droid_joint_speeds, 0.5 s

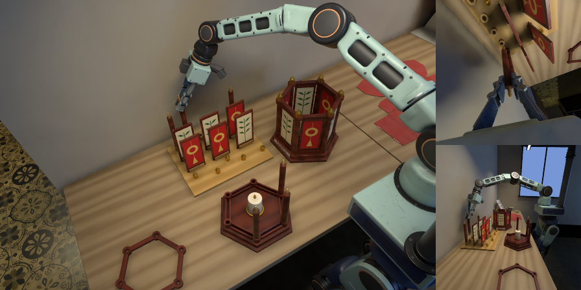R joints -3 68 39 51 -13 49 -52, 709 344 229, 15 48 -86, -96 29 -1, 18. Torso joints 432. Base. Camera -152 582 984, 61 -25 -75, -48 -87 -10

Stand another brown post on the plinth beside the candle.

[0.05, -0.39, 0.08, 0.14, 0.08, 0.24, 0.07, 0.94, 0.000, 0.000, 0.000, 0.000]
